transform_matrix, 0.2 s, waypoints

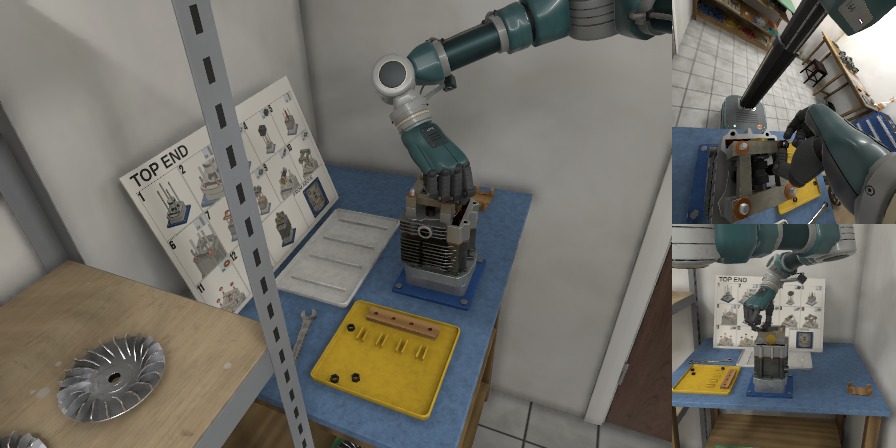R 474 -236 1001, -5 3 -100, -85 53 6, 7, tips 17 31 107, 18 63 108, 6 43 74, -10 40 66, -22 39 60. Base. Camera 308 440 1443, 41 -72 -57, -90 -43 -10
matrix: -0.529 -0.847 -0.052 0.474 -0.849 0.528 0.033 -0.236 0.000 0.061 -0.998 1.001; gripper: 0.007; thumb: 0.017 0.031 0.107; index: 0.018 0.063 0.108; middle: 0.006 0.043 0.074; ring: -0.010 0.040 0.066; little: -0.022 0.039 0.060
base: 0.000 0.000 0.000

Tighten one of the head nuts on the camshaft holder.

matrix: -0.164 -0.984 -0.065 0.472 -0.986 0.165 0.002 -0.237 0.009 0.065 -0.998 1.001; middle: 0.006 0.044 0.074; ring: -0.010 0.041 0.066
